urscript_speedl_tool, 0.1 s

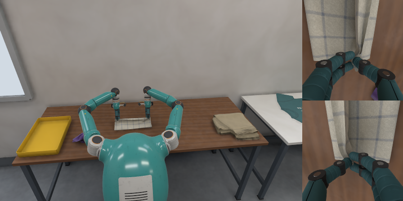R -27 1004 1383, 2 97 -25, -9 25 96, 0, tips 0 -10 145, 12 2 147, -12 1 146. L -288 1001 1354, 3 97 -24, 11 -24 -96, 0, tips 0 8 145, 12 -4 148, -12 -4 147. Base. Camera 1877, 0 52 85, 100 0 0

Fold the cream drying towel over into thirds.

speedl(in_tool([-0.001, 0.061, 0.036, 0.16, -0.01, 0.01]), a=5) # right
rq_move(255) # right
set_thumb([0.000, 0.000, 0.000]) # right
set_index([0.000, 0.000, 0.000]) # right
set_middle([0.000, 0.000, 0.000]) # right
speedl(in_tool([-0.005, -0.066, 0.035, -0.15, 0.01, -0.01]), a=5) # left
rq_move(255) # left
set_thumb([0.000, 0.000, 0.000]) # left
set_index([0.000, 0.000, 0.000]) # left
set_middle([0.000, 0.000, 0.000]) # left
set_base([0.000, 0.000, 0.00])
